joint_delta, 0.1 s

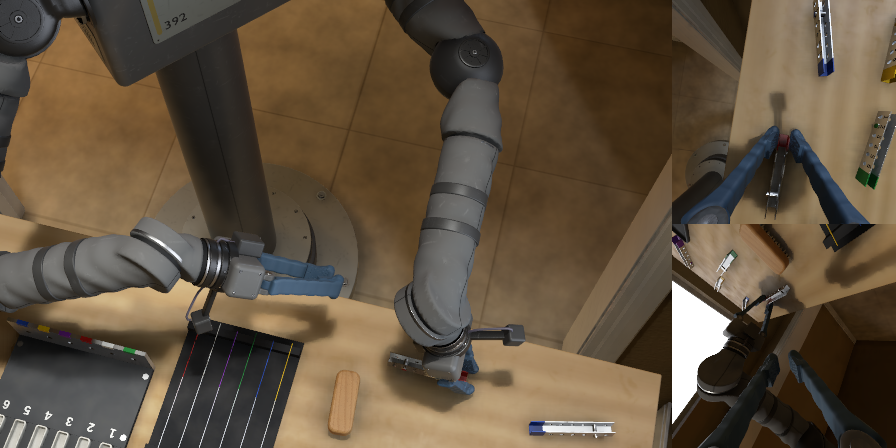R joints 34 48 -41 126 -130 61 -64, 505 -60 185, 41 75 -52, -81 4 -58, 15. L joints 76 5 -91 52 -144 96 64, 686 59 22, 20 17 -97, 67 -75 0, 16. Camera 949 -300 1404, -38 22 -90, 55 84 -2

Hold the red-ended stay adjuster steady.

L499499500498500499500492
